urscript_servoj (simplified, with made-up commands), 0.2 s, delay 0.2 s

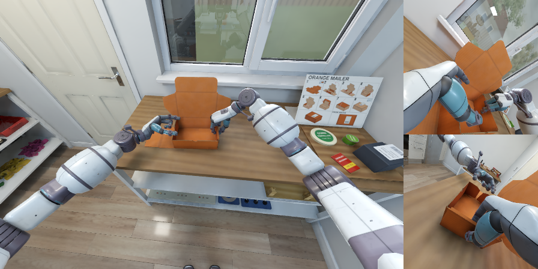R joints 60 30 -37 90 81 -81 -54, 703 -87 55, 1 10 -100, 1 100 10, 0, tips 22 43 153, 25 69 153, 9 56 77. L joints 38 50 -36 100 135 -23 2, 689 139 119, -1 -100 -10, -100 1 2, 64, tips 21 0 153, 21 -116 155, 8 -54 93. Torso joints 511. Base. Head 0 48. Camera 172 0 620, 67 0 -74, 0 -100 0
right: servoj([1.0400, 0.5299, -0.6481, 1.5695, 1.4194, -1.4193, -0.9393])
right: rq_move(255)
right: set_thumb([0.022, 0.043, 0.153])
right: set_index([0.025, 0.069, 0.153])
right: set_middle([0.009, 0.056, 0.077])
left: servoj([0.6700, 0.8673, -0.6343, 1.7416, 2.3555, -0.4054, 0.0367])
left: rq_move(117)
left: set_thumb([0.021, 0.000, 0.153])
left: set_index([0.021, -0.116, 0.155])
left: set_middle([0.008, -0.054, 0.093])
set_torso([0.511])
set_base([0.000, 0.000, 0.0000])
set_head([0.0005, 0.8390])

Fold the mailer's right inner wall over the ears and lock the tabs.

right: servoj([0.9912, 0.5232, -0.6010, 1.5355, 1.4846, -1.3768, -1.0058])
right: set_thumb([0.022, 0.048, 0.151])
right: set_index([0.025, 0.067, 0.153])
right: set_middle([0.009, 0.056, 0.080])
left: servoj([0.6722, 0.8642, -0.6367, 1.7356, 2.3549, -0.4075, 0.0368])
left: rq_move(118)
left: set_thumb([0.021, -0.001, 0.153])
left: set_index([0.021, -0.115, 0.154])
set_base([0.000, 0.000, 0.0001])
